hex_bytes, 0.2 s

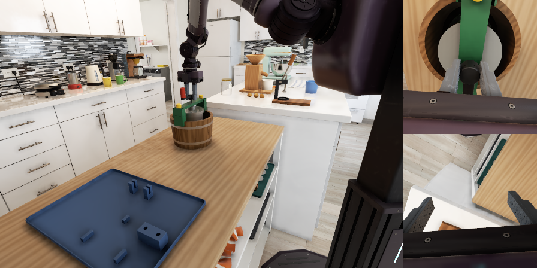R 476 6 908, 0 100 0, -100 0 -6, 110. L -55 215 973, -1 100 -1, 88 0 -48, 27. Base. Camera 440, -1 38 92, 100 3 0

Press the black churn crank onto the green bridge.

8008008008008008000008018047FC8008008008B3800800800
